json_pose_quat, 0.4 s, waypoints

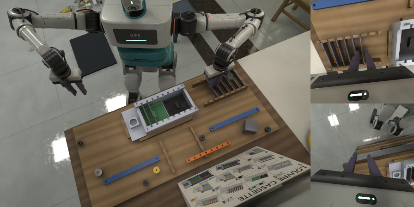R 391 -270 150, 0 0 -100, -13 99 0, 40. L 265 396 77, -1 0 -100, 48 -88 -1, 21. Base. Camera 843 216 1006, -43 -11 -89, -10 99 -7
{"right": {"position": [0.391, -0.270, 0.150], "rotation": [0.001, 0.065, -0.998, 0.001], "gripper": 0.040}, "left": {"position": [0.265, 0.396, 0.077], "rotation": [0.003, -0.968, -0.250, 0.003], "gripper": 0.021}, "base": [0.000, 0.000, 0.000]}

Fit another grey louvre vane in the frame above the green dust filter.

{"right": {"position": [0.391, -0.269, 0.151]}, "left": {"position": [0.266, 0.396, 0.052], "rotation": [-0.002, -0.968, -0.250, 0.003]}}
